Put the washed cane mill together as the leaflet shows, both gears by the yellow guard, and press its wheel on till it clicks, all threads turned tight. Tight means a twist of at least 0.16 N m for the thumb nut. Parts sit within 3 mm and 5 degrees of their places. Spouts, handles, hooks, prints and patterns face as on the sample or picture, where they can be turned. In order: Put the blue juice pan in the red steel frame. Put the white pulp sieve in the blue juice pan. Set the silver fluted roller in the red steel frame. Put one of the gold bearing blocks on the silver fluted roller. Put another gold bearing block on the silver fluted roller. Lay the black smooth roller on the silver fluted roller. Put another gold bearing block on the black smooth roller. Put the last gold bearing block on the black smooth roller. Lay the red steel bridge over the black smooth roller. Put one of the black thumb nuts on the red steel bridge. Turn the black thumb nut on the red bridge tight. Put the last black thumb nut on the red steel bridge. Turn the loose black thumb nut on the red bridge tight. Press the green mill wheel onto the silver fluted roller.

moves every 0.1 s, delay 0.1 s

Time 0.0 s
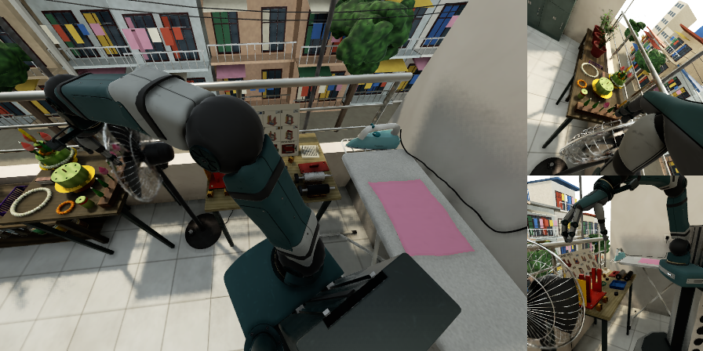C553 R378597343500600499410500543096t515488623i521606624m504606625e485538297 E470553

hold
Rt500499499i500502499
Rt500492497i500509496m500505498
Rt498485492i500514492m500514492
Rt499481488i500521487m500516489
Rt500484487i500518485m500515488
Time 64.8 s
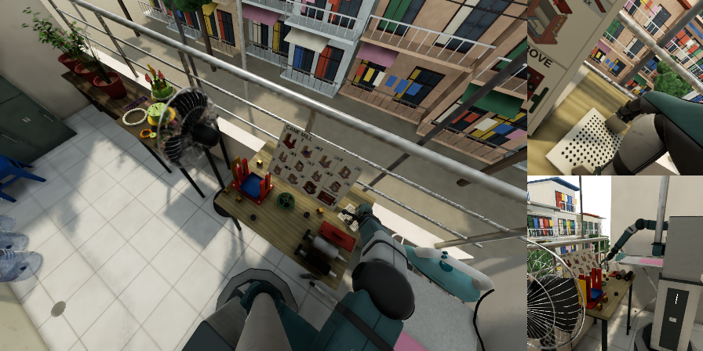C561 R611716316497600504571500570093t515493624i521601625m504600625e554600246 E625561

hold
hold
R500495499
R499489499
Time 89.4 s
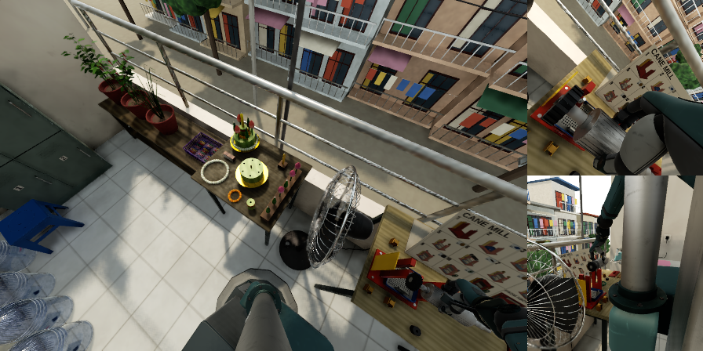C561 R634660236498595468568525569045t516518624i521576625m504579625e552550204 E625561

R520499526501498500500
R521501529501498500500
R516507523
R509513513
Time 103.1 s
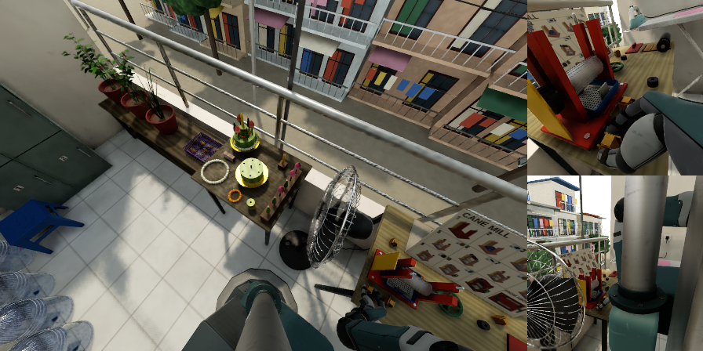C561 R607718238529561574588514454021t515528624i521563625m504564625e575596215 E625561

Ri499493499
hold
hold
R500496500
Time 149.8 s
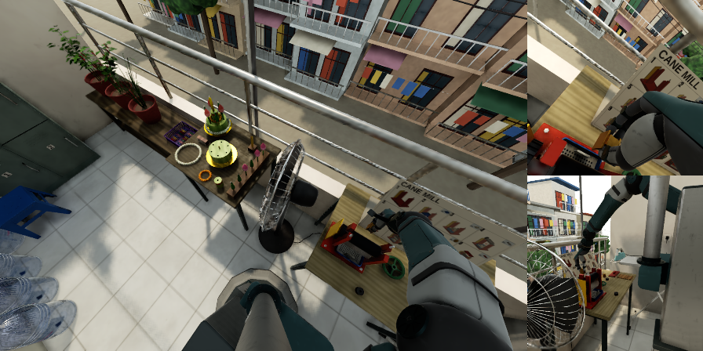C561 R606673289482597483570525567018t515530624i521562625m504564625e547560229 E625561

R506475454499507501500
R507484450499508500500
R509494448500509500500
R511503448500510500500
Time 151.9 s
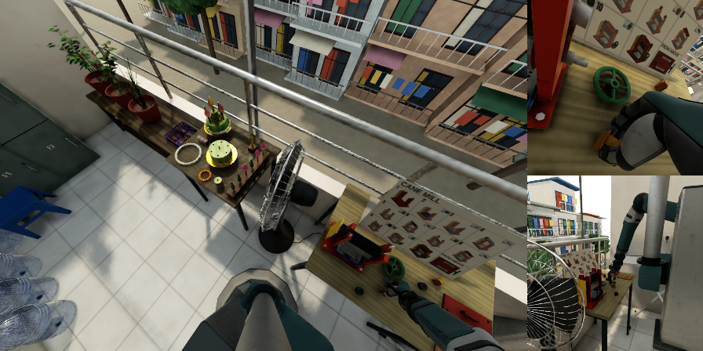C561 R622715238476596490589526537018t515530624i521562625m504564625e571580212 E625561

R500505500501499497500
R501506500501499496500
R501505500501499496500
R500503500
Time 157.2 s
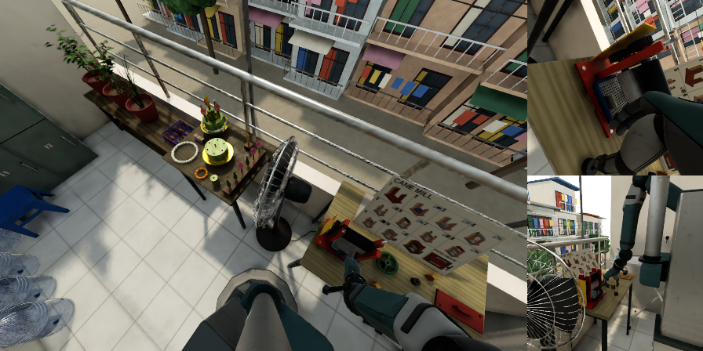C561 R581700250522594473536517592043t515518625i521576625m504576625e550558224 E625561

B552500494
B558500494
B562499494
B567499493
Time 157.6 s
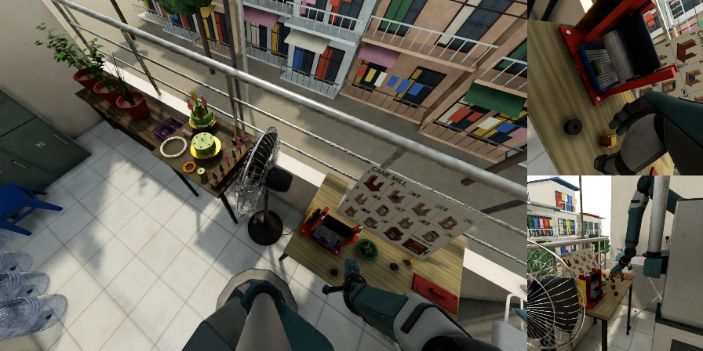C561 R580700250522594473536517592043t515518625i521576625m504576625e551558223 E625561

B568500495
B569500495
B569499493
B568499493
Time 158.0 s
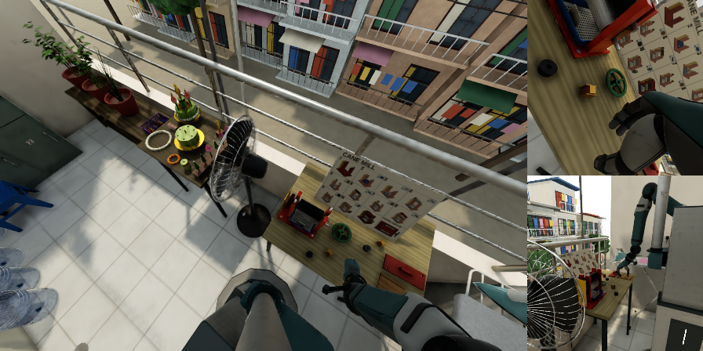C561 R580700250522594473536517592043t515518625i521576625m504576625e552558223 E625561

B566500495
B561500496
B556500494
B551500494
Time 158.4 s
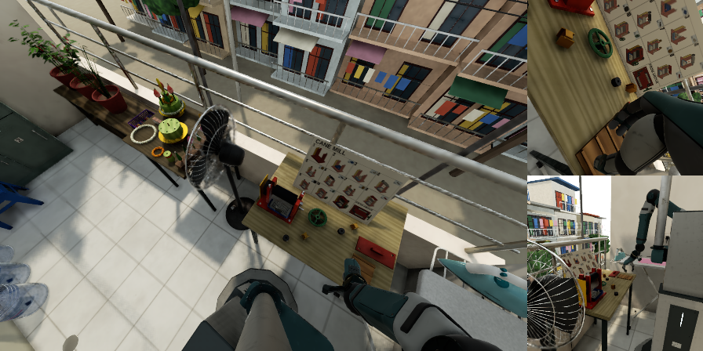C561 R580700251522594473536517592043t515518625i521576625m504576625e550558224 E625561

B545500495
B537500496
B529500497
B520500498
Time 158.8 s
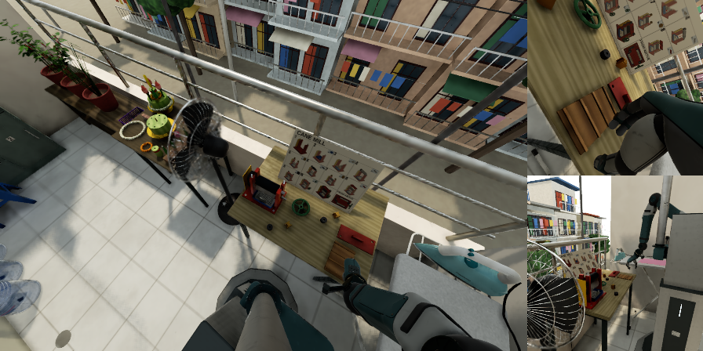C561 R580700251522594473536517592043t515518625i521576625m504576625e549558225 E625561

R500499500 B511500499
B503500502
B500500511
B499500524
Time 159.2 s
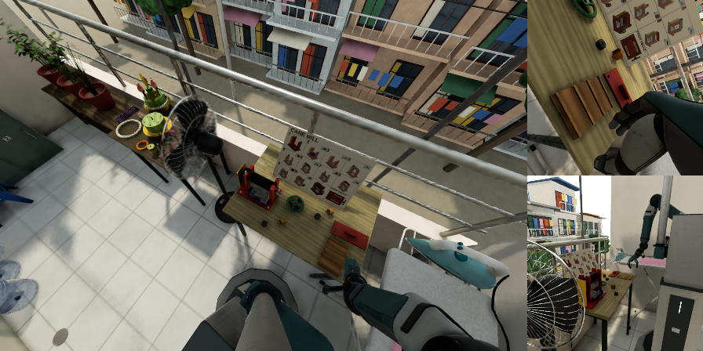C561 R580700251522594473536517592043t515518625i521576625m504576625e548558226 E625561

R500500500 B500500538
B500500549
B500500559
R499500500 B500500566
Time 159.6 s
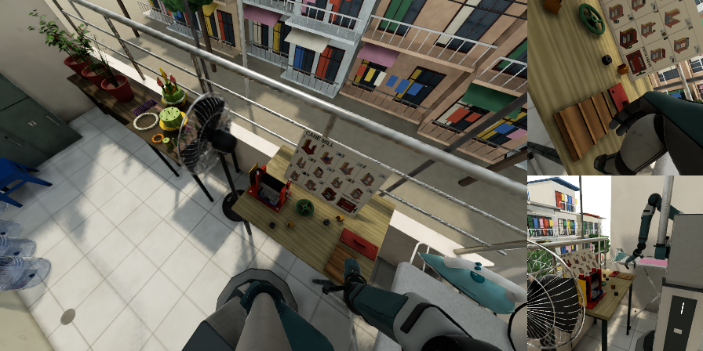C561 R580700251522594473536517592043t515518625i521576625m504576625e547558227 E625561

B500500572
B500500575
B500500575
B500500573
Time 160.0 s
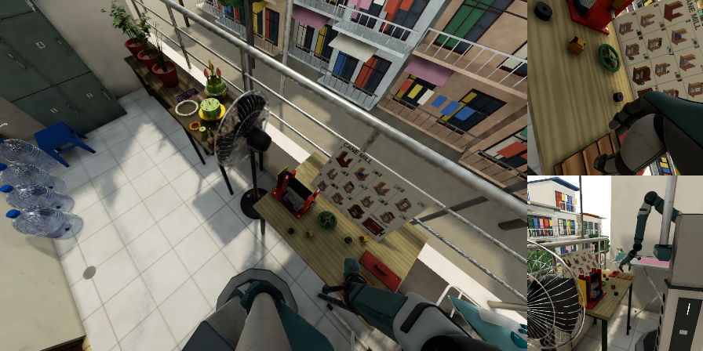C561 R580700251522594473536517592043t515518625i521576625m504576625e547558227 E625561

R500500500 B500500570
B500500564
B500500556
B500500546
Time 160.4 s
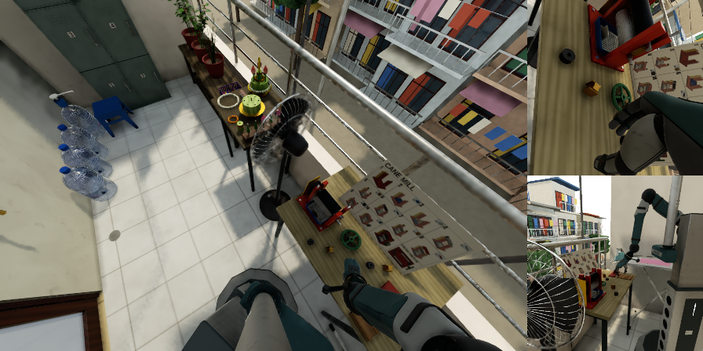C561 R580700251522594473536517592043t515518625i521576625m504576625e547558227 E625561

B500500534
B500500521
R500500499 B500500508
hold
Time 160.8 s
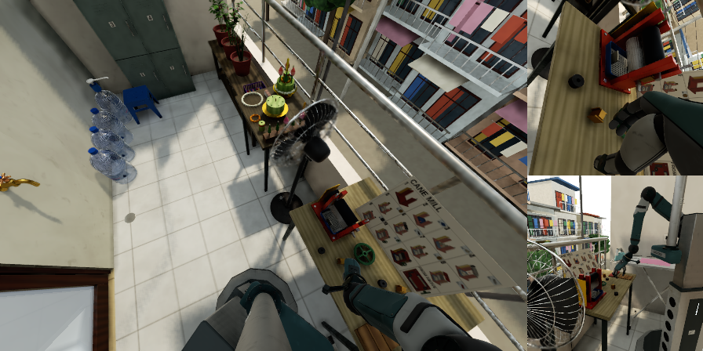C561 R580700251522594473536517592043t515518625i521576625m504576625e548558225 E625561

hold
hold
hold
R501501504499498500500
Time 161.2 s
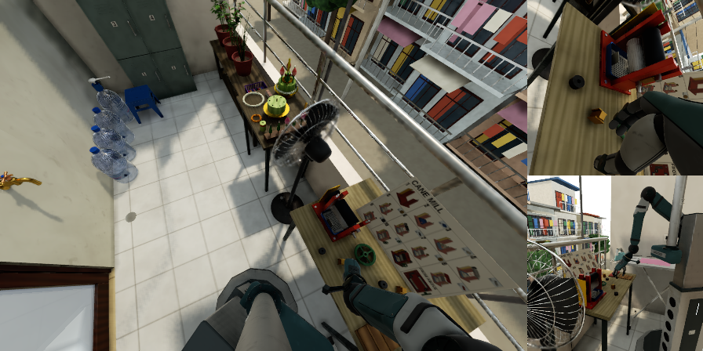C561 R580700251522594473536517592043t515518625i521576625m504576625e548558225 E625561

R503503510499496499500
R505506520498493499500
R507508527496490499500
R506512528496489499500
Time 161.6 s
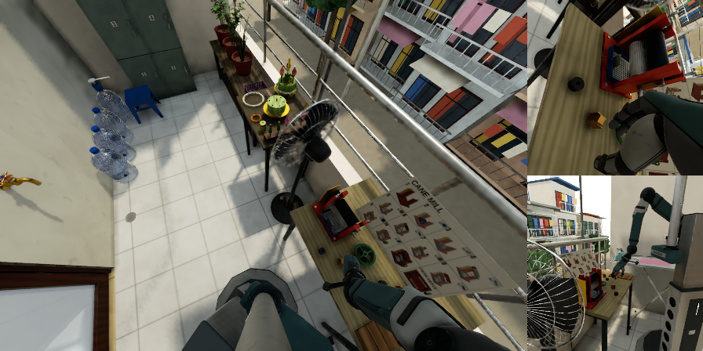C561 R582702257525593473529520594043t515518625i521576625m504576625e548562229 E625561

R504515523497491499500
R502515514499495499500
R500512505
R499506501
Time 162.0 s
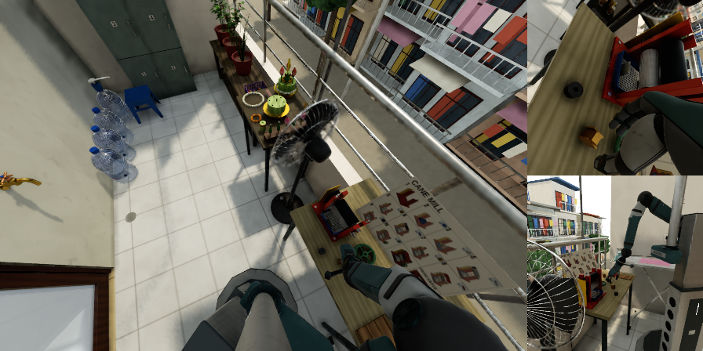C561 R584708265530591472519523595043t515518625i521576625m504576625e549568234 E625561

hold
hold
hold
R500500499
R500501499t500505500i500495500m500495500
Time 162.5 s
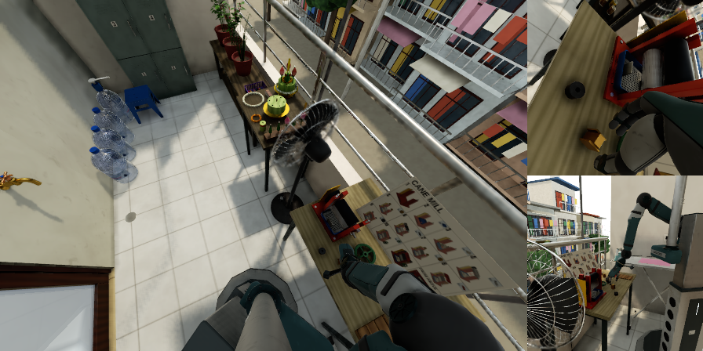C561 R584709265530591472519523595043t515518625i521576625m504576625e549568234 E625561

R500504500t500506499i500497500m500499500
R500508500t500504500i500496500m500496500
R500513500t500504499m500499500
R500515500t500499500i500499500m501500500
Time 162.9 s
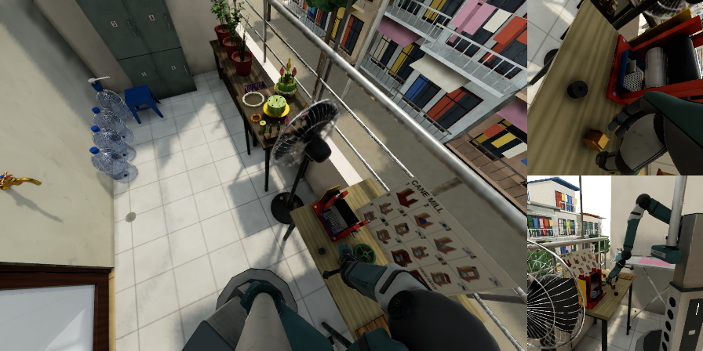C561 R584713265530591472519523595033t515523624i521571625m504572625e551571235 E625561

R500513500t500499500m500499500
R500510500
R500506500
hold
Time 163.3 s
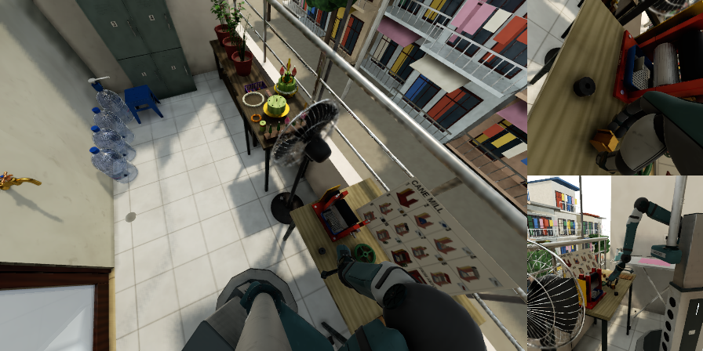C561 R584717265530591472519523595033t515523624i521571625m504571625e552575237 E625561

hold
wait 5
Rt500505500i500495500m500495500
hold
Rt500505500i500494500m500495500
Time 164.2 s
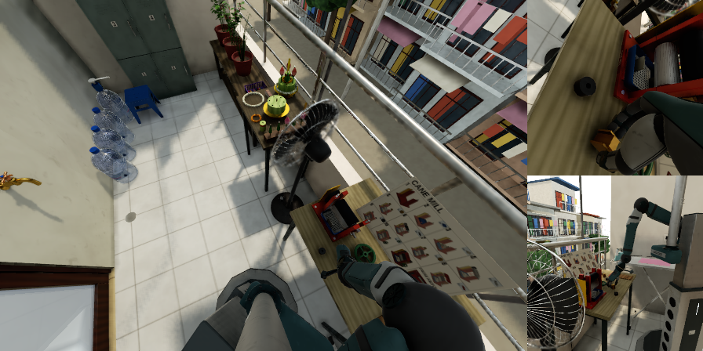C561 R584717265530591472519523595026t515526624i521567626m504567625e552575237 E625561

Rt500504500i500494500m500495500
Rt500499500i500497500m500495500
Rt500501500i500499500m500500499
Rt500502499i500500499m500502499
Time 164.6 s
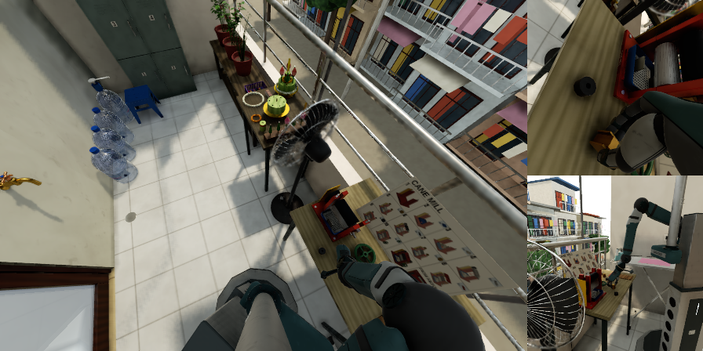C561 R584717265530591472519523595023t515526625i521564626m504564625e552575237 E625561

Rm500502500
hold
hold
R499500500500498499500
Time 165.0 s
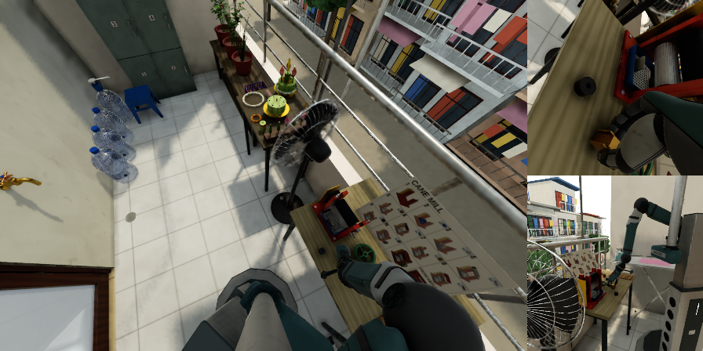C561 R584717265530591472519523595023t515527624i521565625m504566625e552575237 E625561

R499500500500495496500
R498501499500491493500
R497502499500487490500
R497502498500486487500
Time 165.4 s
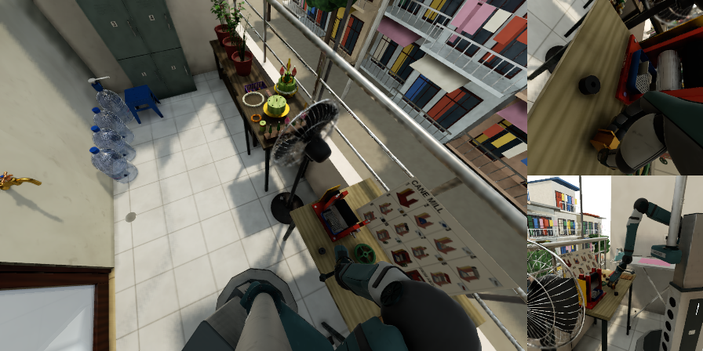C561 R584718265542588477509521597023t515527624i521565625m504566625e552577238 E625561

R497502498501486486500
R497503498502487485500
R497503498503488484500
R498504498504490484500
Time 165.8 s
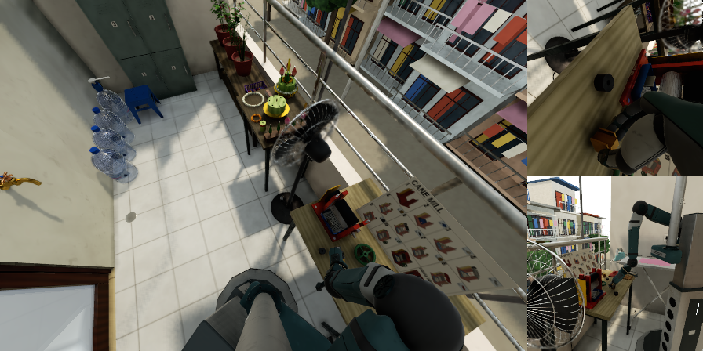C561 R583718265564576489494518598024t515527624i521565625m504566625e553582240 E625561

R498504498504491485500t501502500
R498503498503494488500
R499502499502496492500
R500502499501498496500
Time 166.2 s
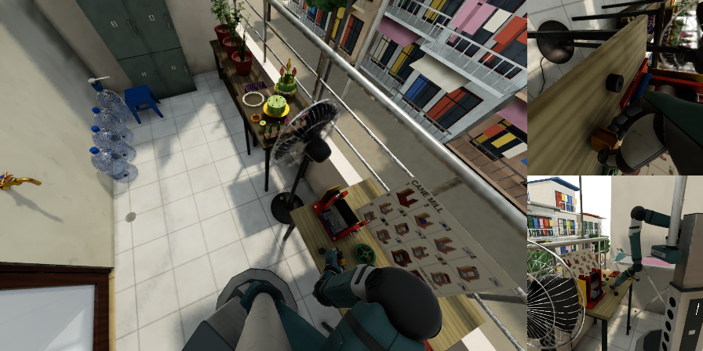C561 R583718264577564499488516598023t515527624i521565625m504566625e554589243 E625561

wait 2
Rt501503500i500498500m500499500
Rt501507498i500496499m500498499
Rt502511498i500493499m500497499
Rt502510497
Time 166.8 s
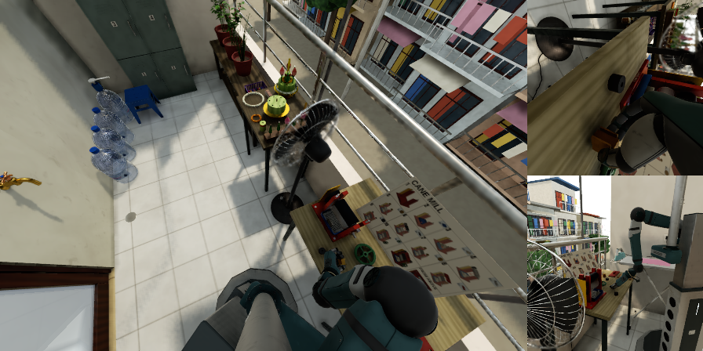C561 R583718264578562500488515598021t515528624i521565625m504564625e554590243 E625561

Ri500493498m500498499
Rt502510498i499492498
R501500500
R500496500
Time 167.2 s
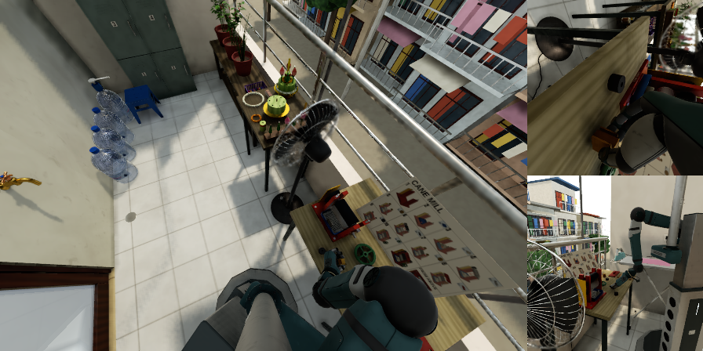C561 R583718264578562500488515598020t515529624i521564625m504563624e554590243 E625561

R500489500
R499481500
R497475499
R494470499500499500500
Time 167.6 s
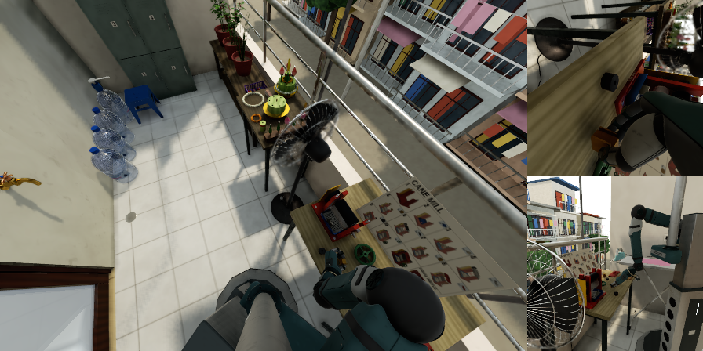C561 R583712264578563500487515598020t515529624i521565626m504563624e552582241 E625561

R492465501500498500500
R493458506500497499500
R496453512500497500500
R502453519500497500500
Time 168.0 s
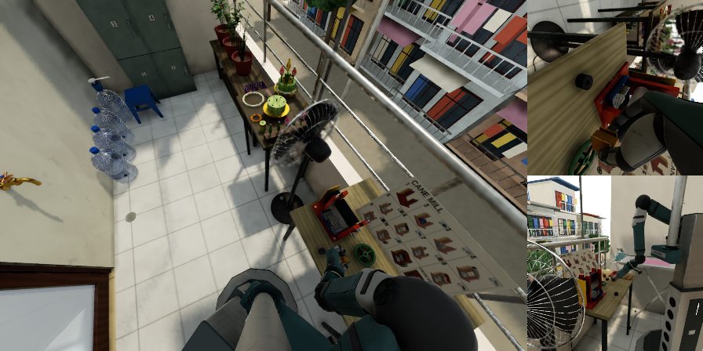C561 R580696266578562503484516598020t515529624i521565626m504563624e544564236 E625561

R508455525
R514458530500498500500
R517461533500498500500
R519464536t500509498
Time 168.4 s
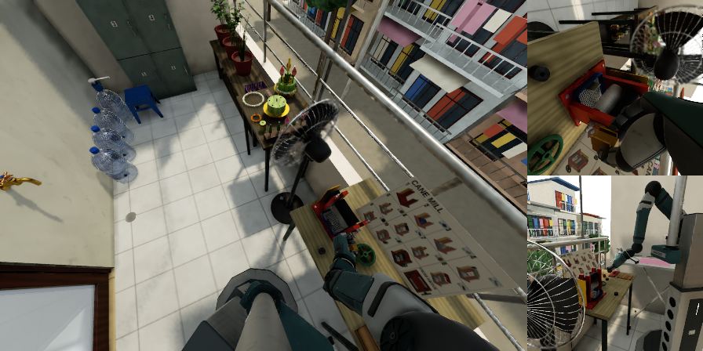C561 R584677278578563505481516597020t515529624i521565626m504563624e535551229 E625561

R520469536501499500500
R518480533501499500500
R515490528
R509501516500499499500
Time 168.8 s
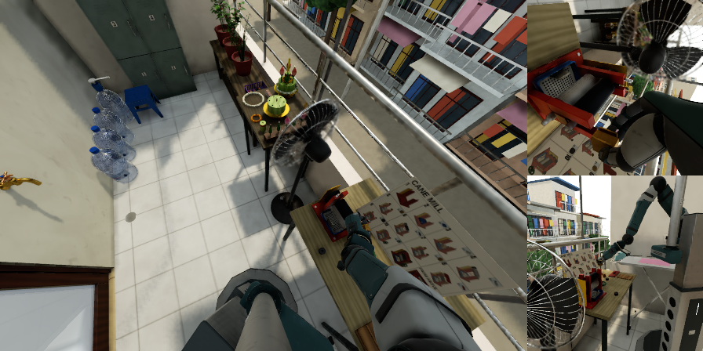C561 R592666293578563507479515597020t515529624i521564626m504563624e533549228 E625561

R503508506
R499507501
hold
R499500499
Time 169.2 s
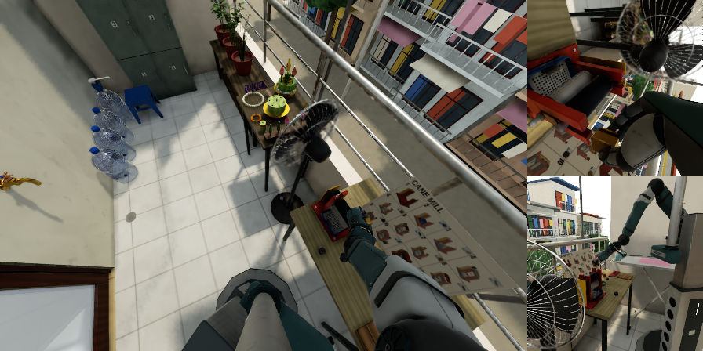C561 R594668296578562507479515596020t514529624i521564626m504563624e534552230 E625561

hold
hold
R499501499500499498500
R498503499499497496500
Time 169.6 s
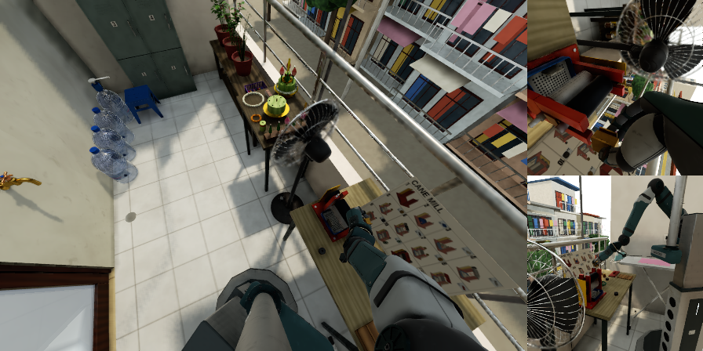C561 R594668295579561508478515596020t514529624i521564626m504563624e535552230 E625561

R497506499499495493500
R496507499499493490500
R496507499499493489500
R496506499499494491500
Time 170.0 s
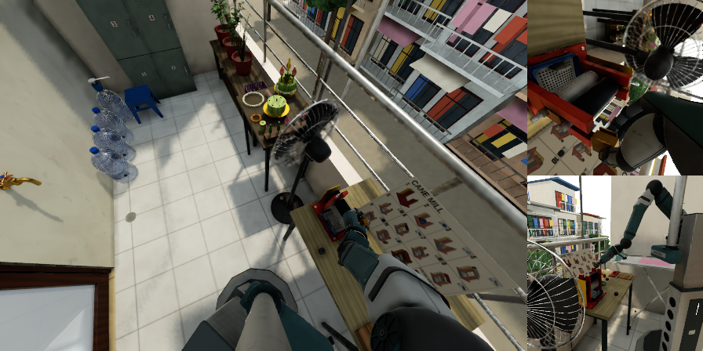C561 R592671295585551514472520594020t514529624i521564626m504563624e536555233 E625561

R498506500499497494500
R499506500
R499506500500500499500
R500506500500500500500
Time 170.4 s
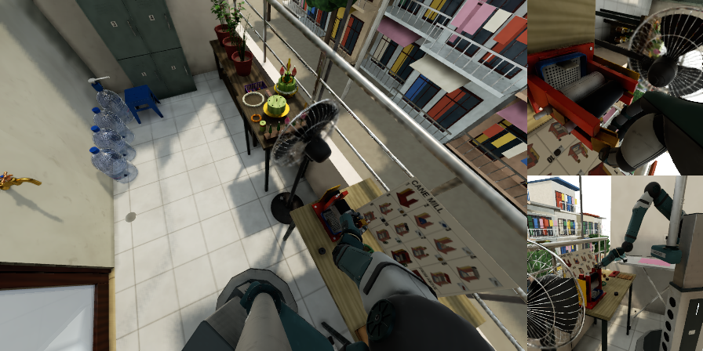C561 R592673295587546517470523593020t514529624i521564626m504563624e537557235 E625561

R501506500t503510497m500498500
R500504500
hold
R500501499
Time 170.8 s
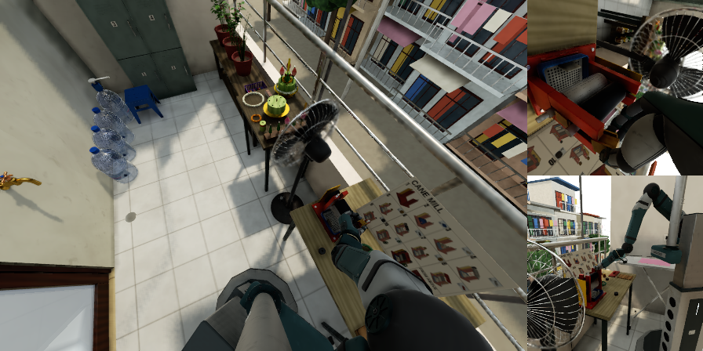C561 R592675296587546517470523593020t513528624i521563625m504563625e537558236 E625561

hold
Rt506511497i500494498
R501501499
R502502499501502502500
R503504499501503504500
R504508498501503504500
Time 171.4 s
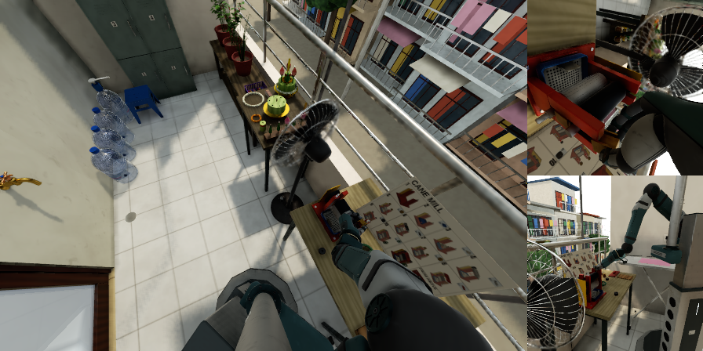C561 R592676296586548516471521593020t513528624i521563625m504563625e538559236 E625561

R504510498501503503500
R503509498
R502506498
R502503498
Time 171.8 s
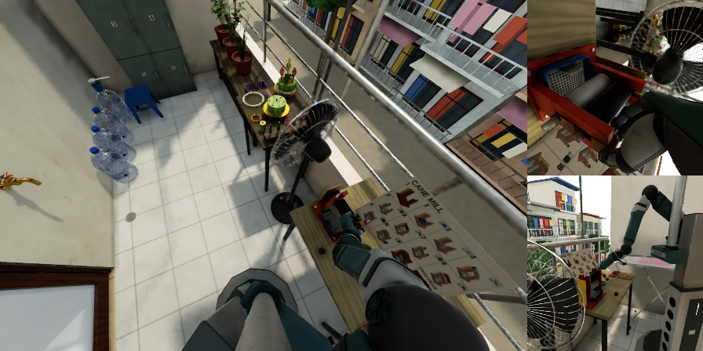C561 R593679296585551514473519594020t514528624i521563625m504563625e539561237 E625561

hold
R501501498
hold
Rt503509498i500496499
Rt501503500i500499500m500499500
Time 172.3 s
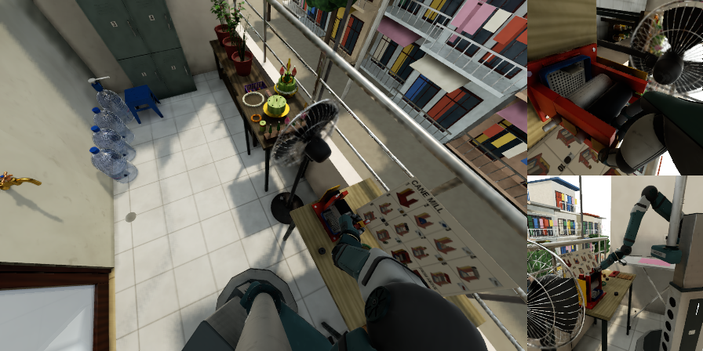C561 R593680296585551514473519594020t515528624i521563625m504562625e539562237 E625561

Rt500499500i500501500m500501500
Rt500497500i500503500m500504500
R502500498i500503500
hold
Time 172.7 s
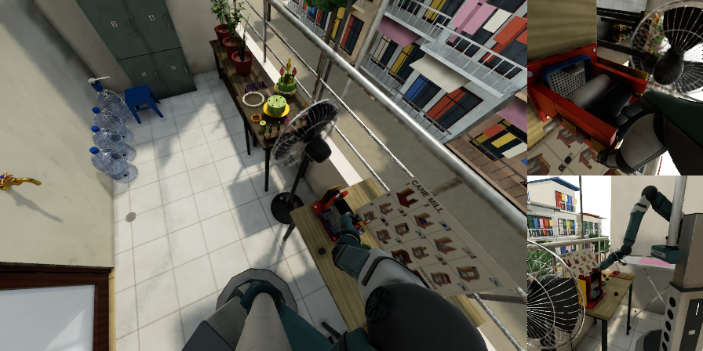C561 R593680295585551514473519594025t514525625i521564625m504565625e539562237 E625561

Ri500502500
R502499499
R502498498
R502498498500501500500
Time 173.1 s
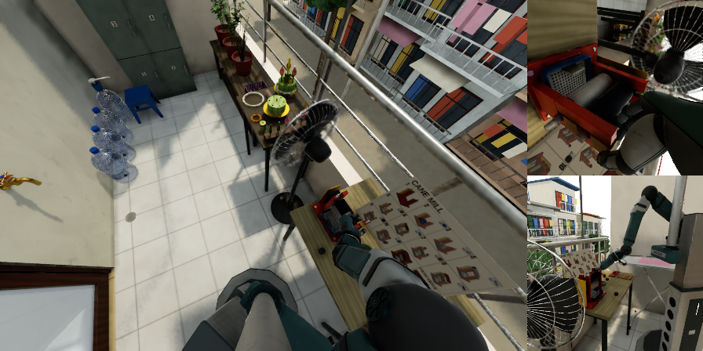C561 R594680295585551514473520594028t514524625i521567625m504566625e539561237 E625561

R502499498
R501500499i500499500
R500499500500500500500i500498500
R500496502
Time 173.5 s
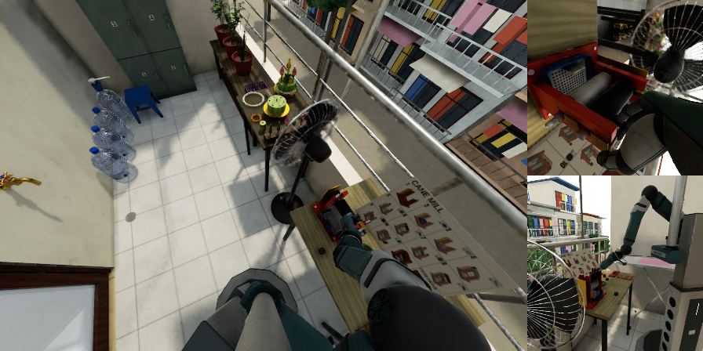C561 R594679294585551513474519594029t514524625i521568625m504567625e540561237 E625561

R499491502i500497500
R495484499500499500500
R491479497i500499500
R491480496500499500500
